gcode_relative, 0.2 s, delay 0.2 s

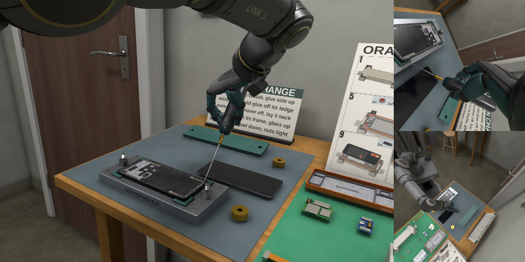R 599 135 119, 34 14 -93, -38 92 0, 21, tips 11 21 104, 19 54 105, 5 55 105. Base. Camera 255 -271 286, 52 78 -34, 83 -55 2

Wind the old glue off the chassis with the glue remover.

G91 G1 X-1.2 Y1.8 Z0.0 A0.0 B0.0 C0.0 S5.9
